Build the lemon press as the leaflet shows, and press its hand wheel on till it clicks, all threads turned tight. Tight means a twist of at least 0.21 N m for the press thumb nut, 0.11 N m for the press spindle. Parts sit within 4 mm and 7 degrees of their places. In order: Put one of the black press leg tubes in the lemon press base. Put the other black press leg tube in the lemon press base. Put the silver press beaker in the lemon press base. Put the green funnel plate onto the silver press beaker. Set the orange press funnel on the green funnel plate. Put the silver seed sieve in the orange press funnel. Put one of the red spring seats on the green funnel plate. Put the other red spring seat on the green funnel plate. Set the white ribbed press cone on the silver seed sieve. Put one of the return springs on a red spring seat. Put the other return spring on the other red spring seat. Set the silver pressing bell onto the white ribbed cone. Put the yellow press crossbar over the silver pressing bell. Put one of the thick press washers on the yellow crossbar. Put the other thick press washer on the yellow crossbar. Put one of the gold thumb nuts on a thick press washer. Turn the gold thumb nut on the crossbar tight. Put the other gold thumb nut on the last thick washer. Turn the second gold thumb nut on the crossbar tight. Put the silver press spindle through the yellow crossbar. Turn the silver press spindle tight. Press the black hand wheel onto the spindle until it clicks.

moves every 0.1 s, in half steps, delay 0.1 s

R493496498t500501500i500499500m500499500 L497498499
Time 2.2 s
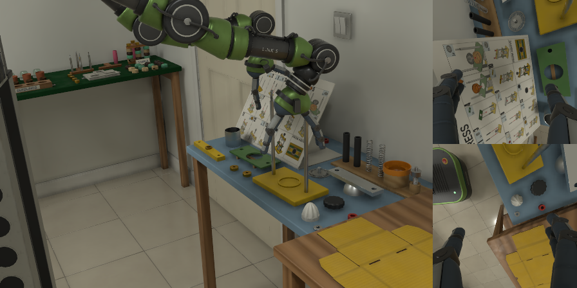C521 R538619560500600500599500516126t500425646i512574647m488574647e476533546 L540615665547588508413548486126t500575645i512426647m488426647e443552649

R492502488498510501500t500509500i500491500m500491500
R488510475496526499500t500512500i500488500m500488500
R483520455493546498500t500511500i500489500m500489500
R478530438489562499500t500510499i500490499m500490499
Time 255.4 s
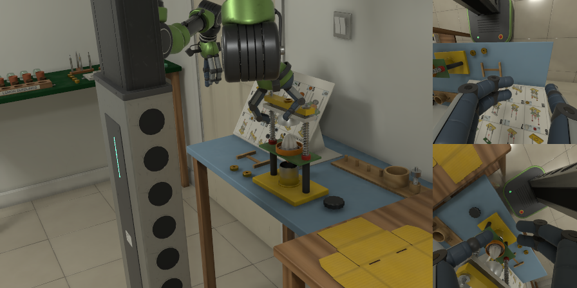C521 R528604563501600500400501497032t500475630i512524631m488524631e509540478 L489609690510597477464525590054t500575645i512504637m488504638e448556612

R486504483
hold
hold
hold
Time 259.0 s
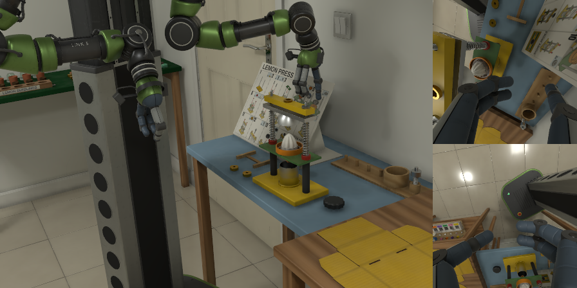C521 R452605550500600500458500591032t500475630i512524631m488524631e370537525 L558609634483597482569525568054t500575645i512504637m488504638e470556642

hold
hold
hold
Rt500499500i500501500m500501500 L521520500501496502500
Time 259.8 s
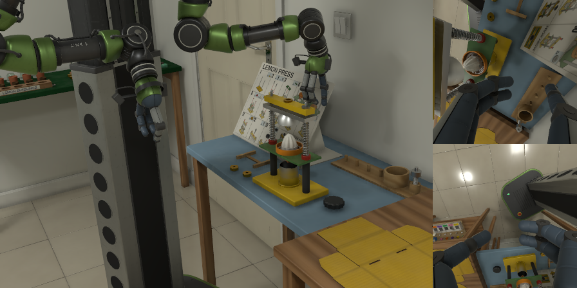C521 R452605550500600500458500591039t500471630i512527631m488527631e370537525 L563614633481597482566526571054t500575645i512504637m488504638e477558641

L592584491501482510500
L597590494501480510500
L597594496502478512500
L593594501500478513500
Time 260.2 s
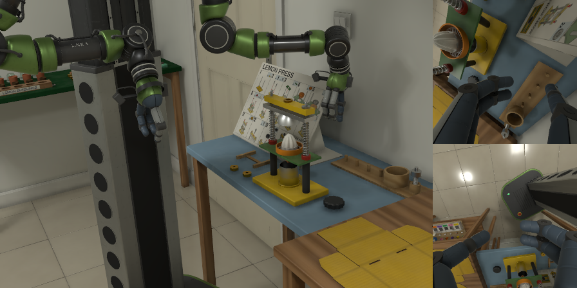C521 R452605550500600500458500591042t500470630i512529631m488529631e370537525 L579630632476595480555530578054t500575645i512504637m488504638e495559639

L587590508499478511500
L576586520497478509500
L565582532496478506500
L546572550490476503500
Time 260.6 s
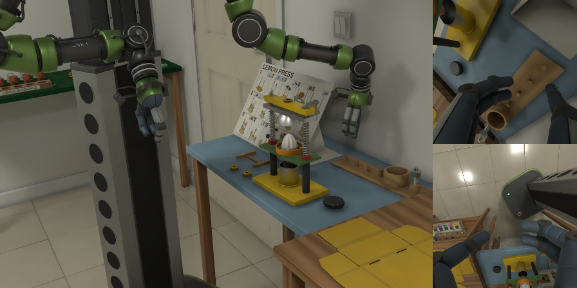C521 R453605550500600500458500591042t500470630i512529631m488529631e370537525 L594644633473593476543534583054t500575645i512504637m488504638e518556637

L526560567487476500500
L507542580484476497500
L492528587483476493500
L485512585482478491500
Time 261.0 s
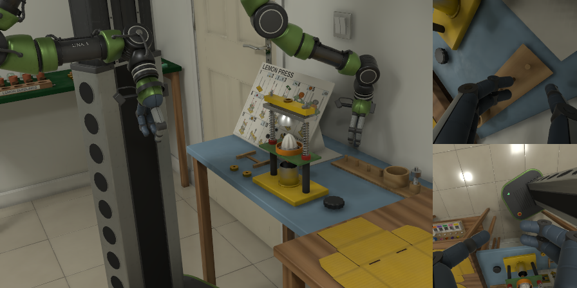C521 R453605550500600500458500591042t500470630i512529631m488529631e370537525 L599654643476591466532541586054t500575645i512504637m488504638e532551641

L482502580482480489500
L481496571484484488500
L482496567484486488500
L480504563486488490500
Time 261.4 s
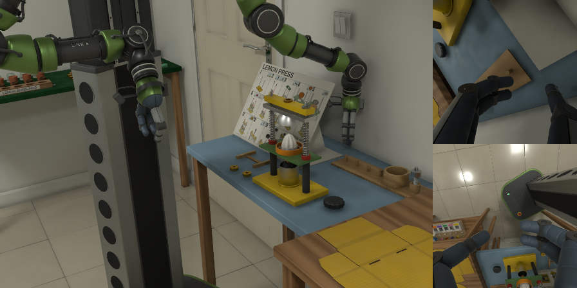C521 R452605550500600500458500591042t500470630i512529631m488529631e370537525 L596655655485588455525548584054t500575645i512504637m488504638e529552647

L479512559489490493500
L480520555494492494500
L481524552497492497500
L481520550497490499500
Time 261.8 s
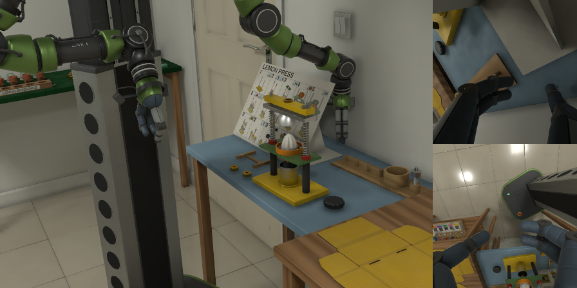C521 R452605550500600500458500591042t500470630i512529631m488529631e370537525 L594657664491586449523552583054t500575645i512504637m488504638e527553652

L479512553498488501500
L477504554500486500500
L476500556500484500500
L476500554500484500500
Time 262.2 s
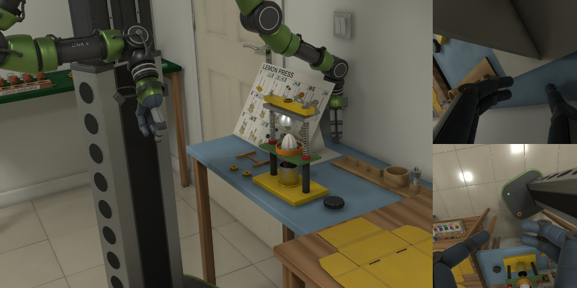C521 R453605550500600500458500591042t500470630i512529631m488529631e370537525 L591659673495585447517553583054t500575645i512504637m488504638e528551656

L476500556500484500500
L476500556502484499500
L476500556503484501500
L476500556504484501500
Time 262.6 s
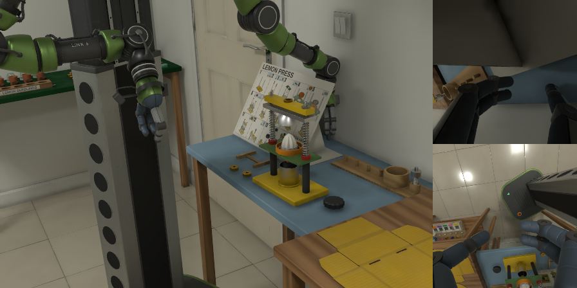C521 R452605550500600500458500591042t500470630i512529631m488529631e370537525 L587659682500585447510552585054t500575645i512504637m488504638e527551659

L476500556504484501500
L475500559504484501500
L475502559505486503500
L475502559507486502500
